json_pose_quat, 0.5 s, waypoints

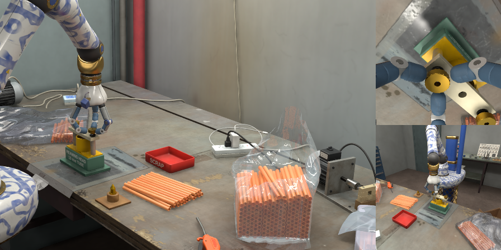R 483 153 124, 0 0 -100, -31 95 0, 30, tips 0 -23 132, 20 12 132, -20 11 132. Base. Camera -387 -1312 718, 61 72 -32, 77 -64 2
{"arm": {"position": [0.483, 0.153, 0.124], "rotation": [0.002, 0.157, -0.988, -0.001], "gripper": 0.030, "thumb": [0.000, -0.023, 0.132], "index": [0.020, 0.012, 0.132], "middle": [-0.020, 0.011, 0.132]}, "base": [0.000, 0.000, 0.000]}

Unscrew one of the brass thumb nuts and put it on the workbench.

{"arm": {"position": [0.483, 0.154, 0.125], "rotation": [0.001, -0.403, -0.915, -0.001], "thumb": [0.000, -0.022, 0.132], "middle": [-0.021, 0.012, 0.133]}, "base": [0.000, -0.001, 0.000]}
